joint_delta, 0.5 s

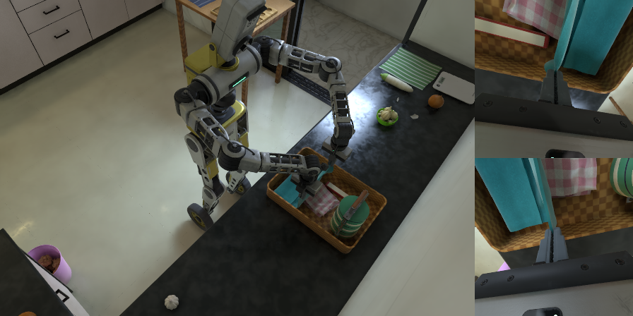R joints 90 16 -103 64 95 -78 -43, 550 -91 120, 1 0 -100, 100 2 1, 2. L joints 91 22 -103 69 95 -77 -42, 545 124 120, 2 0 -100, -100 -2 -2, 2. Torso joints 485. Base. Camera 836 -819 1386, -38 44 -81, 73 68 2

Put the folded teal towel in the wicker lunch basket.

R499569472684469534618498 L488568485677456527614498 B500500500
